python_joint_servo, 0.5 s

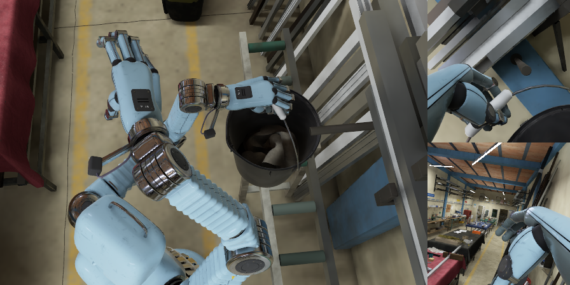R joints 139 42 -36 67 -79 74 -124, 257 157 2031, -9 64 -76, 68 60 42, 108, tips 16 23 126, 25 155 127, 7 155 127, -11 156 122, -28 156 103. L joints 78 13 2 96 41 -93 6, 563 -59 1705, 30 -27 -91, -66 63 -41, 0, tips 16 -84 123, 24 -91 127, 6 -91 126, -11 -87 121, -28 -93 106. Torso joints 760. Camera 86 -255 2686, 28 25 -93, 64 -77 -2
right.servo_j([2.422, 0.725, -0.623, 1.168, -1.383, 1.288, -2.160])
right.gripper.move(0.108)
right.move_thumb(0.016, 0.023, 0.126)
right.move_index(0.025, 0.155, 0.127)
right.move_middle(0.007, 0.155, 0.127)
right.move_ring(-0.011, 0.156, 0.122)
right.move_little(-0.028, 0.156, 0.103)
left.servo_j([1.353, 0.226, 0.032, 1.678, 0.722, -1.620, 0.099])
left.gripper.move(0.000)
left.move_thumb(0.016, -0.084, 0.123)
left.move_index(0.024, -0.091, 0.127)
left.move_middle(0.006, -0.091, 0.126)
left.move_ring(-0.011, -0.087, 0.121)
left.move_little(-0.028, -0.093, 0.106)
torso.move(0.760)

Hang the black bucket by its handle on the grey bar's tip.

right.servo_j([2.421, 0.726, -0.622, 1.168, -1.382, 1.288, -2.161])
left.servo_j([1.664, 0.211, -0.020, 1.263, 0.886, -1.531, 0.029])
left.move_thumb(0.018, -0.095, 0.118)
left.move_index(0.022, -0.081, 0.122)
left.move_middle(0.006, -0.087, 0.124)
left.move_little(-0.027, -0.092, 0.106)
